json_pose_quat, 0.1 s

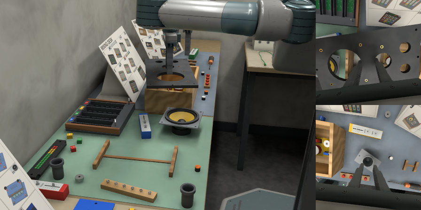R 576 -399 922, 0 0 -100, 19 -98 0, 32. L 548 -10 953, -1 1 -100, 41 -91 -1, 42. Base. Camera 97 1354 1451, 31 -85 -42, -94 -35 1
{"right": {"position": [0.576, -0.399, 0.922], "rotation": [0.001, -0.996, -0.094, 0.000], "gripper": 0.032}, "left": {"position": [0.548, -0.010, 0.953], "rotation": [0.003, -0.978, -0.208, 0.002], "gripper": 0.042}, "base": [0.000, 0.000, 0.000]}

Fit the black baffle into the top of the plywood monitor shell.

{"right": {"position": [0.576, -0.398, 0.922]}, "left": {"position": [0.548, -0.072, 0.944], "rotation": [0.000, -0.993, -0.120, -0.002], "gripper": 0.032}}
